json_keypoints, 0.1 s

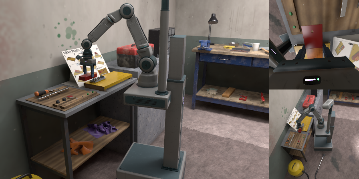R 463 137 968, 0 0 -100, 97 -22 0, 55. Base. Camera -361 1606 1433, 29 -90 -33, -95 -31 0
{"arm": {"points": [463.4, 136.8, 1088.5, 426.1, 145.0, 968.6, 499.7, 128.1, 968.3]}, "base": [0.0, 0.0, 0.000]}

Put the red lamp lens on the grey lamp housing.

{"arm": {"points": [459.4, 82.0, 1088.4, 426.9, 88.8, 968.5, 490.9, 74.7, 968.2]}}
